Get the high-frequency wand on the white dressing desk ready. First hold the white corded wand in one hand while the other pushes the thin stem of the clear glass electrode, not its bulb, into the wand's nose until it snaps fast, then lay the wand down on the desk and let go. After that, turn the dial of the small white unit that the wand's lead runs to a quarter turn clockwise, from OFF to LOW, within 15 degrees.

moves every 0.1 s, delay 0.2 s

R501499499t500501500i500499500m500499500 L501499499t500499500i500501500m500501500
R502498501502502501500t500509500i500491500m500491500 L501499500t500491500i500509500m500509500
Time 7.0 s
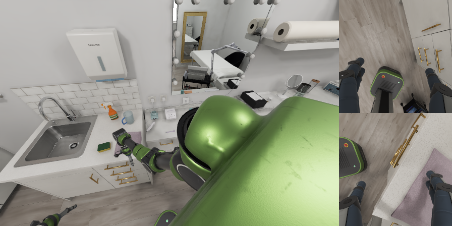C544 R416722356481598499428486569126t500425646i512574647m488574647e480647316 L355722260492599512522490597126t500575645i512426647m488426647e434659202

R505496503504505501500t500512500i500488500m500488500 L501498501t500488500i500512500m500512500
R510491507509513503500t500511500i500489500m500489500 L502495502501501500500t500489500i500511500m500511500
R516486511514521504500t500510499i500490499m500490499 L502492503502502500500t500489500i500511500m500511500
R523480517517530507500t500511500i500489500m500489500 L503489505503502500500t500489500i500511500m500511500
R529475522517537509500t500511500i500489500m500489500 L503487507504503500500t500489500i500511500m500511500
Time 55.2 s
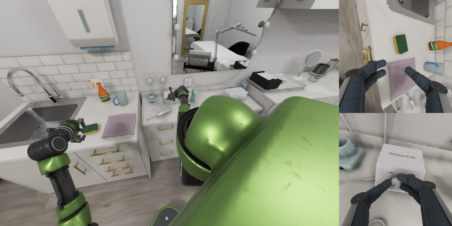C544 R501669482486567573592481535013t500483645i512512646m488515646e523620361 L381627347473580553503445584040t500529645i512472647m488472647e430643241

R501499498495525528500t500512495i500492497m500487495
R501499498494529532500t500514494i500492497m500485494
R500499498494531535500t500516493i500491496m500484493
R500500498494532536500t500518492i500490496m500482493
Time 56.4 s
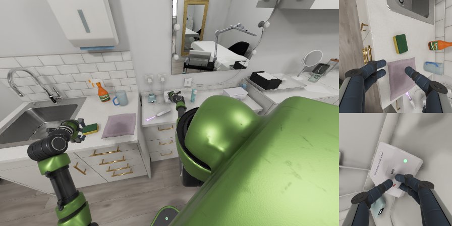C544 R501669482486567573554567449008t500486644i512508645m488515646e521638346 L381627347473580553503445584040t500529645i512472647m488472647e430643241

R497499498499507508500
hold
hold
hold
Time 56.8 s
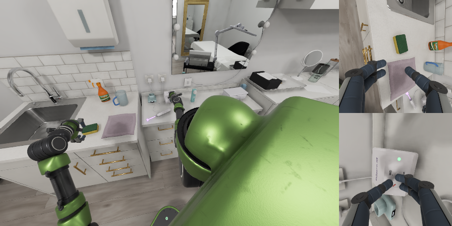C544 R502669482486567573534573440008t500486644i512508645m488515646e519640344 L381627347473580553503445584040t500529645i512472647m488472647e430643241

hold
Rt500508497i500496499m500490497
R498499498t500499500i500499500m500499500
Rt500499500i500501500m500501500
R498499498t500498500i500503500m500503500
Rt500497500i500504500m500504500
Rt500492500i500514501m500508500
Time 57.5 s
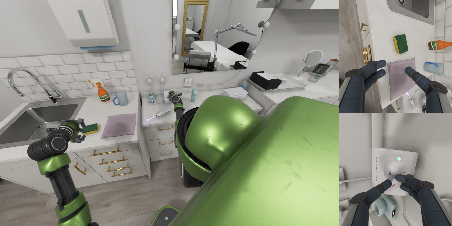C544 R501669482486567573533573440012t500484644i512509645m488516646e519640344 L381627347473580553503445584040t500529645i512472647m488472647e430643241

Rt500481501i500526501m500516500
Rt500485501i500529501
Ri500516501m500510500
R501497498i500504501 L501499498
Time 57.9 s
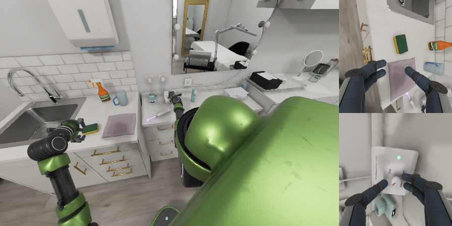C544 R501669482486567573533573440038t500471645i512526646m488527647e519640344 L381627347473580553503445584040t500529645i512472647m488472647e430643241

hold
Rt500499500i500497500
hold
hold
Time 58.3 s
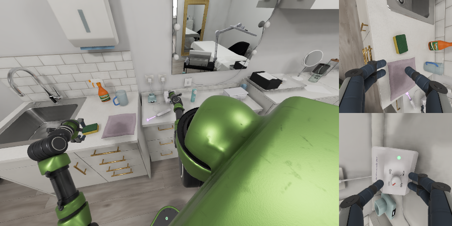C544 R501669482486567573533573440052t500466645i512535647m488534647e519640344 L381627347473580553503445584040t500529645i512472647m488472647e430643241

R500496496
R501493493499500500500
R502486486498500499500
R504478479497500498500
R508468474495500497500
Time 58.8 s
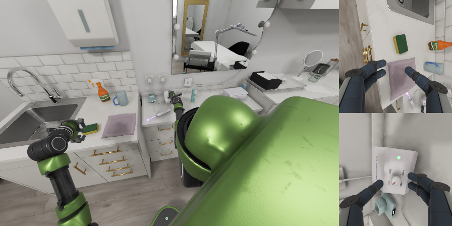C544 R501668481486567573533573440052t500465645i512534646m488534647e519640343 L381627347473580553503445584040t500529645i512472647m488472647e430643241

R513457473491500495500
R517452475489500494500 L501499499
R519452479487501493500
R517460483489501494500
